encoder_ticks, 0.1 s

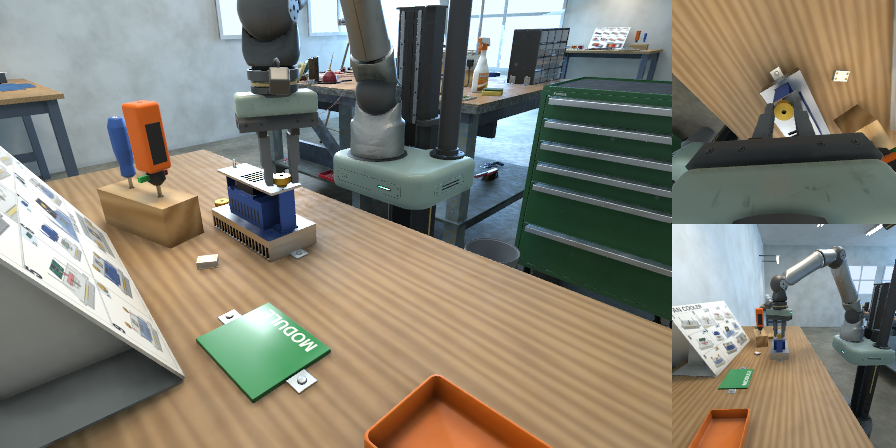R joints -23 29 5 90 -3 61 -36, 531 247 124, 0 0 -100, 90 -43 0, 27. Torso joints 503. Base. Camera 874 744 321, -61 -67 -42, -73 68 -2
1784,2376,2104,3073,2016,2743,1639,27,503,0,0,2048

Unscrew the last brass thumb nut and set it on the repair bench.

1837,2380,2179,3071,1975,2747,1341,0,503,0,0,2048
